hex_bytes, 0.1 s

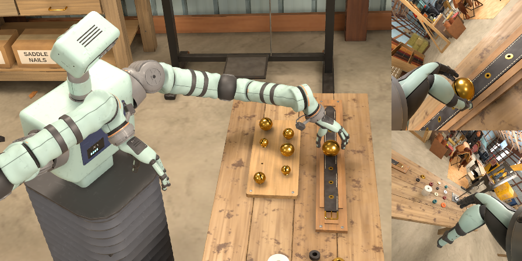R -213 944 1045, 0 100 0, 79 0 -61, 81, tips 13 -10 103, 18 89 104, 3 90 105. L 300 1259 1474, 0 100 0, -99 0 16, 64, tips 12 -1 105, 18 -77 106, 3 -77 106. Base. Camera 2123, -7 61 79, 99 11 0

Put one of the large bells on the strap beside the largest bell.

8008008008008008000008008008008008008008008008007B587777E80080080034D800800800800800800800800800800800800
